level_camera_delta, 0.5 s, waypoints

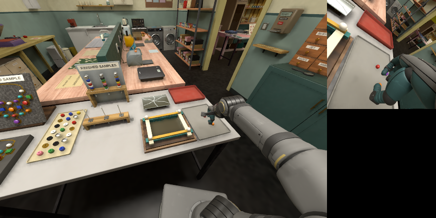R 237 429 385, 0 100 0, 18 0 98, 13, tips 14 21 90, 14 58 91, 6 36 62. Base. Head 8 42. Camera 527, 0 68 74, 100 0 0

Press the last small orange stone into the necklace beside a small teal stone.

R567571544500500500500t500500500i500500500m500500500 B500500500
